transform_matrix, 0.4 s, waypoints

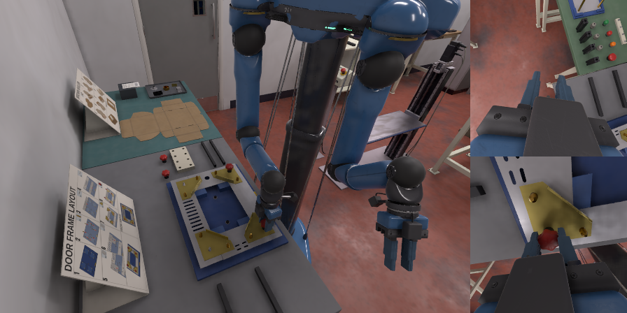R 345 72 73, 0 0 -100, -50 -86 0, 33. L 394 445 285, 48 33 -81, 57 -82 0, 30. Base. Camera 874 281 861, -64 -43 -64, -58 81 3
right matrix: 0.863 -0.505 0.002 0.345 -0.505 -0.863 -0.001 0.072 0.002 0.000 -1.000 0.073; gripper: 0.033
left matrix: 0.666 0.572 0.479 0.394 0.464 -0.820 0.334 0.445 0.584 0.000 -0.812 0.285; gripper: 0.030
base: 0.000 0.000 0.000

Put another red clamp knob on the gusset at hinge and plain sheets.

right matrix: 0.863 -0.505 -0.006 0.346 -0.505 -0.863 0.001 0.073 -0.006 0.002 -1.000 0.073; gripper: 0.050
left matrix: 0.666 0.572 0.479 0.395 0.465 -0.820 0.333 0.446 0.584 0.001 -0.812 0.285
